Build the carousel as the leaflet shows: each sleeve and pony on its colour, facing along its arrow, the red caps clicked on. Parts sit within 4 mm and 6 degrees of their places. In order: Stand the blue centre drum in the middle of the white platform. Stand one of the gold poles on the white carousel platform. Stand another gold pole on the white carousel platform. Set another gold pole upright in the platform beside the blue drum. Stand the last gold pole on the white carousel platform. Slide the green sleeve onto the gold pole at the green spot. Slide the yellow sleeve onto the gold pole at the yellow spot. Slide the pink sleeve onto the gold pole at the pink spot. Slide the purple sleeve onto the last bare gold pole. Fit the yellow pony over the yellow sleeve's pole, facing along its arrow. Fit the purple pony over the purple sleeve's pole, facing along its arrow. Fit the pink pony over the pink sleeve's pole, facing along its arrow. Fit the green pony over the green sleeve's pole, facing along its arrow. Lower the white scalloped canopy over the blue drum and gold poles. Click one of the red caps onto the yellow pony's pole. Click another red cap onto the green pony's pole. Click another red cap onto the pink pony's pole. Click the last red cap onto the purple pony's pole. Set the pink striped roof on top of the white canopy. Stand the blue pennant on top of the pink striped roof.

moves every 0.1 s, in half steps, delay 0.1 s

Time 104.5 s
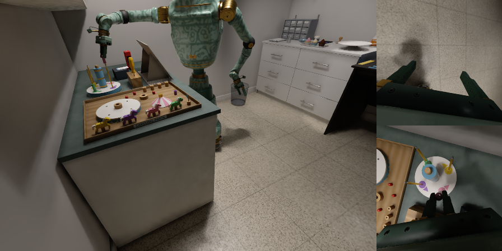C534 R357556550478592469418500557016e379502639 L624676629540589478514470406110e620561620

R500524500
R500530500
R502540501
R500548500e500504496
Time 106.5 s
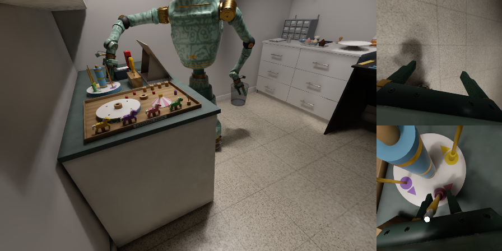C534 R357591550479592468418501557034e379511633 L624676629540589478514470406110e620561620

R500446500
R502442501
R500440500
R501440498
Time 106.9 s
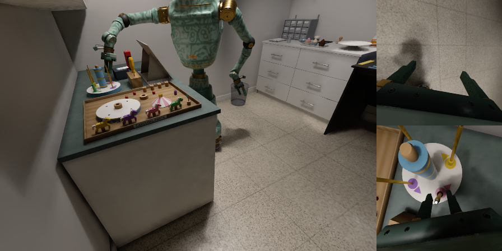C534 R357580550478592468418501557034e379508636 L624676629540589478514470406110e620561620

R501440498
R502440501
R500440500e500480506
R503440497
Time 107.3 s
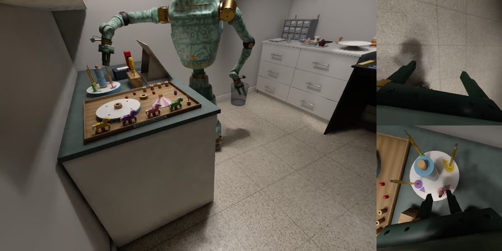C534 R357568550478592468418500557034e379505638 L624676629540589478514470406110e620561620

R528446485500502500500
R556458473
R581484460500504500500
R597508453501504498500
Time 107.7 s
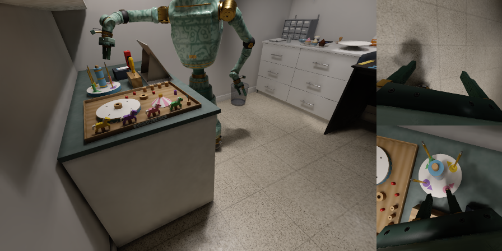C534 R367558545478592468419500558034e379501635 L624676629540589478514470406110e620561620

R605526450501506498500
R605530450500506500500e509498424
R606534450502506501500e514498417
R604532451500506500500e519502415
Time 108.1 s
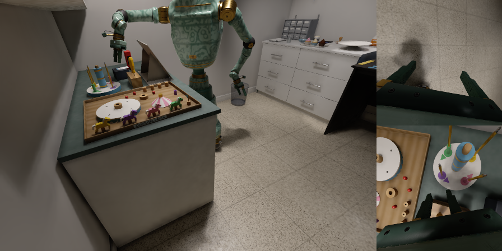C534 R389564535477593470421500562034e381501620 L624676629540589478514470406110e621561620

R604534451501508498500
R604534451501508498500
R605532450500508500500
R604532451500508500500
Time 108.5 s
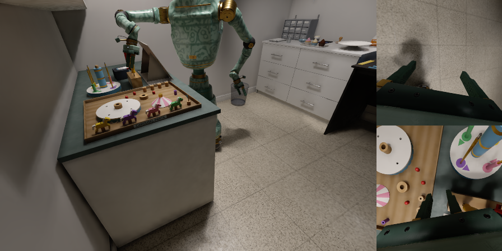C534 R408570526476593472425500566034e385503606 L624676629540589478514470406110e621561620

R606534452500508500500
R604534451500506500500
R604532451500506500500
R606532452500506500500
